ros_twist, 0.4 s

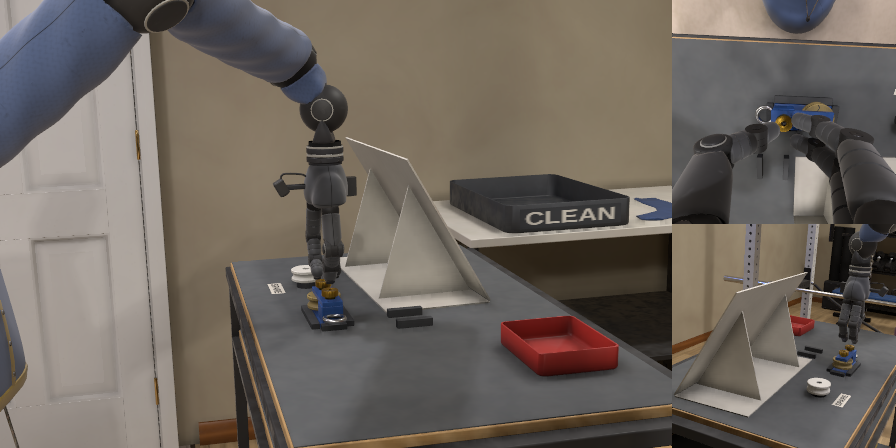R 710 58 111, -1 -1 -100, -16 99 -1, 13, tips 0 -17 173, 15 19 176, -15 19 176. Camera 721 -1333 464, 0 98 -20, 100 -1 -3

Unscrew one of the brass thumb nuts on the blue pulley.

twist: {linear: {x: 0.003, y: 0.001, z: -0.007}, angular: {x: 0.01, y: 0.01, z: -0.64}}
gripper: {position: 0.029}
thumb: {thumb_x: 0.000, thumb_y: 0.000, thumb_z: 0.000}
index: {index_x: 0.000, index_y: 0.000, index_z: 0.000}
middle: {middle_x: 0.000, middle_y: 0.000, middle_z: 0.000}
